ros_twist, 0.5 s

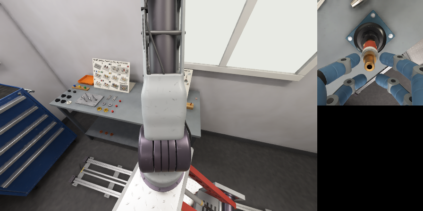R 393 -411 1012, 0 -1 -100, -85 53 0, 28, tips 18 -22 146, 18 22 146, -18 16 146, -18 -13 146. Base. Camera 160 117 1518, 28 -63 -72, -91 -41 0

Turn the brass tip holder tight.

twist: {linear: {x: -0.039, y: -0.003, z: 0.000}, angular: {x: 0.00, y: 0.02, z: 2.19}}
gripper: {position: 0.024}
thumb: {thumb_x: 0.000, thumb_y: 0.005, thumb_z: 0.002}
index: {index_x: 0.000, index_y: -0.006, index_z: 0.002}
middle: {middle_x: 0.000, middle_y: 0.000, middle_z: 0.002}
ring: {ring_x: 0.000, ring_y: -0.003, ring_z: 0.000}
cmd_vel: {linear: {x: 0.000, y: 0.000}, angular: {z: 0.000}}
